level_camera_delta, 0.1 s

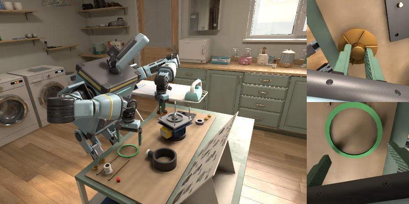R -153 577 837, -5 100 -4, -96 -4 26, 107. L 35 565 1191, 0 100 1, 51 0 -86, 26. Base. Camera 633, -2 39 92, 100 5 0

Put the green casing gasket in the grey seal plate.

R500500500 L505445482500492499487 B500500500
